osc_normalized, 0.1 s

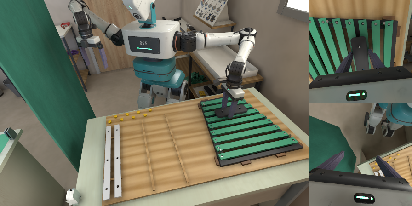R 311 -250 266, 0 0 -100, 0 100 0, 128. L 245 519 51, 0 0 -100, -82 -58 0, 62. Base. Camera 1015 508 724, -67 -38 -64, -41 91 -10

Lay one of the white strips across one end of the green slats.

[0.000, 0.000, 0.000, 0.000, 0.000, 0.000, -1.00, 0.000, 0.000, 0.062, 0.000, 0.000, 0.000, 0.03, 0.000, 0.000, 0.000]
